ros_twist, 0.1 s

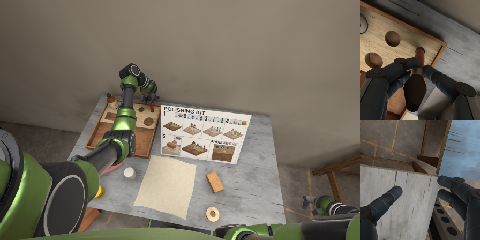R 190 -482 162, -13 -13 -98, -95 -26 16, 53, tips 0 -36 146, 12 34 146, -12 34 146. L 663 274 131, 0 4 -100, 33 -94 -4, 6, tips 0 11 145, 12 -10 146, -12 -13 146. Base. Camera 101 11 887, 52 8 -85, 16 -99 0

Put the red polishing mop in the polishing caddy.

right_twist: {linear: {x: 0.000, y: 0.000, z: 0.000}, angular: {x: 0.00, y: 0.00, z: 0.00}}
right_gripper: {position: 0.053}
right_thumb: {thumb_x: 0.000, thumb_y: 0.000, thumb_z: 0.000}
right_index: {index_x: 0.000, index_y: 0.000, index_z: 0.000}
right_middle: {middle_x: 0.000, middle_y: 0.000, middle_z: 0.000}
left_twist: {linear: {x: 0.000, y: -0.003, z: -0.026}, angular: {x: 0.00, y: 0.00, z: 0.00}}
left_gripper: {position: 0.000}
left_thumb: {thumb_x: 0.000, thumb_y: 0.000, thumb_z: 0.000}
left_index: {index_x: 0.000, index_y: 0.000, index_z: 0.000}
left_middle: {middle_x: 0.000, middle_y: 0.000, middle_z: 0.000}
cmd_vel: {linear: {x: 0.000, y: 0.000}, angular: {z: 0.00}}
